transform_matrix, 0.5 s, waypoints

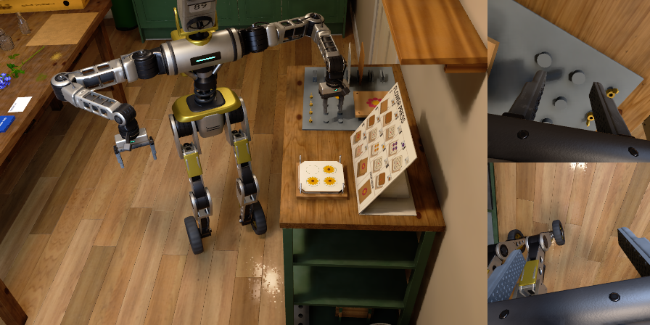R 299 -340 124, 0 0 -100, 0 -100 0, 110. L 251 470 85, 0 0 -100, -15 -99 0, 52. Base. Camera 1692 -298 1253, -72 18 -67, 31 95 -8
right matrix: 1.000 -0.001 0.000 0.299 -0.001 -1.000 0.001 -0.340 0.000 -0.001 -1.000 0.124; gripper: 0.110
left matrix: 0.989 -0.148 0.000 0.251 -0.148 -0.989 0.003 0.470 0.000 -0.003 -1.000 0.085; gripper: 0.052
base: 0.000 0.000 0.000

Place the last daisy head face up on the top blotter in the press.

left matrix: 0.947 0.322 -0.003 0.108 0.322 -0.947 -0.002 0.576 -0.003 0.001 -1.000 0.069
